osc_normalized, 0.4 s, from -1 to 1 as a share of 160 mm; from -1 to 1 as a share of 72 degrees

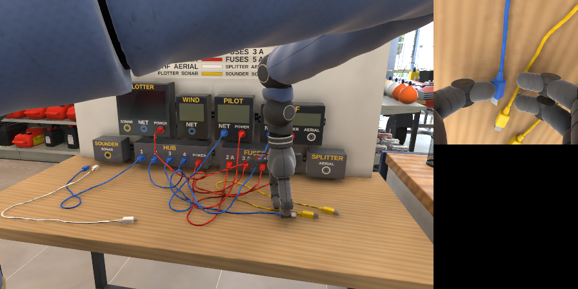R 663 -505 16, 1 -9 -100, 98 20 -1, 24, tips 0 -24 158, 15 22 160, -15 22 160. Base. Camera -103 -538 413, 93 26 -28, 27 -96 0

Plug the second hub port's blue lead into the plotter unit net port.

[0.040, 0.007, -0.012, 0.000, 0.000, 0.000, 0.69, 0.000, 0.000, 0.000, 0.000, 0.000, 0.000, 0.000, 0.000, 0.000, 0.000, 0.000, 0.000]
